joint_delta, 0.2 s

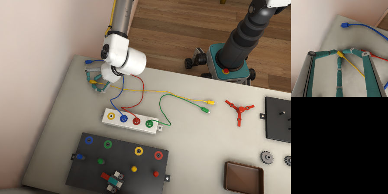R joints 71 101 -82 86 -127 78 102, 280 -854 798, -20 -64 -74, 22 71 -67, 24, tips 0 -17 199, 17 10 200, -16 9 199. Torso joints 255. Base. Camera 690 -656 1556, -38 3 -93, 11 99 -1

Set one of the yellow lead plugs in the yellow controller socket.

R495497494497500491507491t500502499i497498499m503498499 B500500500
